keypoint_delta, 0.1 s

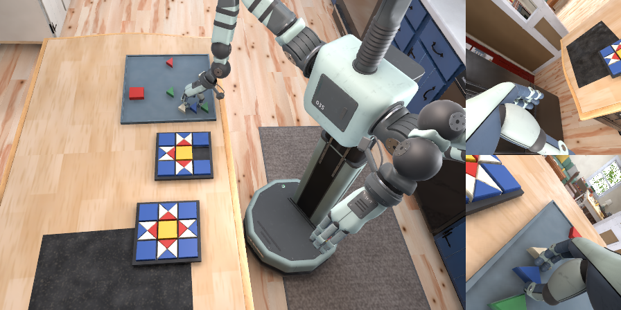R -74 991 904, 0 100 -1, -100 -1 -7, 27, tips 13 20 104, 20 59 105, 5 59 105, -8 34 55. L 244 606 257, 0 100 0, 82 0 57, 81, tips 13 10 103, 18 -89 104, 3 -89 105, -11 -90 102. Base. Camera 1021, 7 82 56, 100 -8 0

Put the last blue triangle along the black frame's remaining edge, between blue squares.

R500504500495500500504500500t500500500i500500500m500500500r500500500 L500500500 B500500500
